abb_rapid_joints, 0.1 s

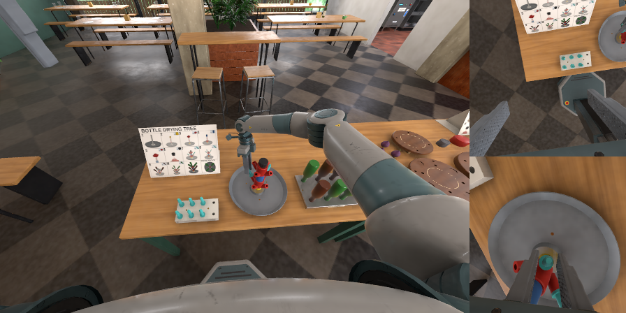R joints 77 14 -108 63 -81 82 -15, 614 -112 118, -32 -9 -94, 86 -45 -25, 30. L joints -8 138 32 102 140 -94 32, 448 359 723, 0 0 -100, 0 -100 0, 128. Torso joints 878. Base. Camera 133 -4 818, 64 -5 -77, -7 -100 0
T_ROB_R: MoveAbsJ [76.6,13.7,-107.9,63.4,-81.4,81.6,-14.7], vmax, fine, tool0;
T_ROB_R: g_MoveTo 29.6;
T_ROB_L: MoveAbsJ [-8.4,137.8,31.9,101.8,140.0,-94.0,31.5], vmax, fine, tool0;
T_ROB_L: g_MoveTo 128.0;
Set_torso [877.9];
Set_base [0.0,0.0,0.0];

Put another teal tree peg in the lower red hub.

T_ROB_R: MoveAbsJ [77.1,13.3,-107.6,62.8,-81.0,82.2,-14.8], vmax, fine, tool0;
T_ROB_L: MoveAbsJ [-8.4,137.7,31.9,101.9,139.9,-94.0,31.5], vmax, fine, tool0;
